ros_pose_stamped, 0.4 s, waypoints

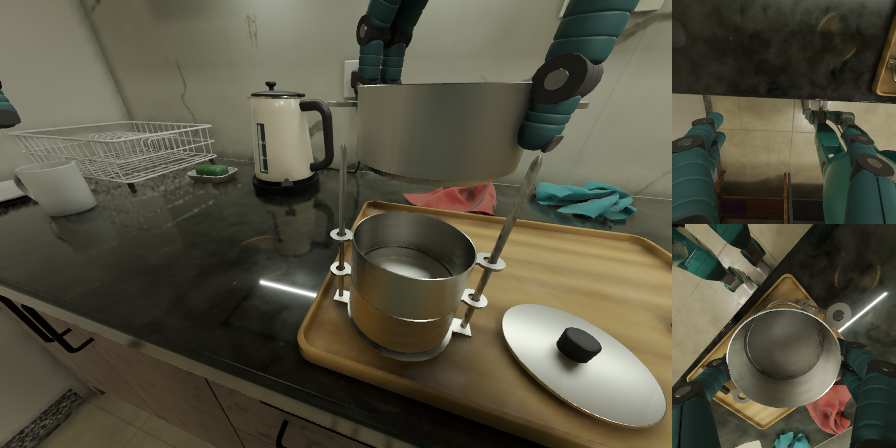R 374 13 1059, 2 0 -100, 66 75 1, 98, tips 0 -58 146, 12 57 147, -12 57 147. L 275 343 1065, 0 0 -100, 0 -100 0, 126, tips 0 75 145, 12 -74 147, -12 -74 147. Base. Head 18 30. Camera 194 27 1068, 82 26 -50, 30 -95 0
right_pose: {position: {x: 0.3741, y: 0.0130, z: 1.0594}, orientation: {x: 0.351, y: 0.936, z: 0.001, w: 0.008}}
right_gripper: {position: 0.0980}
right_thumb: {thumb_x: 0.0000, thumb_y: -0.0585, thumb_z: 0.1455}
right_index: {index_x: 0.0115, index_y: 0.0566, index_z: 0.1466}
right_middle: {middle_x: -0.0115, middle_y: 0.0567, middle_z: 0.1468}
left_pose: {position: {x: 0.2747, y: 0.3432, z: 1.0650}, orientation: {x: -1.000, y: -0.001, z: 0.000, w: 0.000}}
left_gripper: {position: 0.1261}
left_thumb: {thumb_x: 0.0000, thumb_y: 0.0752, thumb_z: 0.1454}
left_index: {index_x: 0.0115, index_y: -0.0741, index_z: 0.1465}
left_middle: {middle_x: -0.0115, middle_y: -0.0741, middle_z: 0.1465}
base: {forward: 0.0000, left: 0.0000, turn_left: 0.000}
head: {pan: 0.308, tilt: 0.528}

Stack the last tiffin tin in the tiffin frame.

right_pose: {position: {x: 0.3741, y: 0.0130, z: 1.0414}, orientation: {x: 0.350, y: 0.937, z: 0.002, w: 0.007}}
right_gripper: {position: 0.0830}
right_thumb: {thumb_x: 0.0000, thumb_y: -0.0288, thumb_z: 0.1446}
right_index: {index_x: 0.0115, index_y: 0.0306, index_z: 0.1466}
right_middle: {middle_x: -0.0115, middle_y: 0.0317, middle_z: 0.1469}
left_pose: {position: {x: 0.2749, y: 0.3432, z: 1.0651}, orientation: {x: -1.000, y: -0.001, z: -0.001, w: 0.000}}
base: {forward: 0.0002, left: 0.0006, turn_left: 0.000}
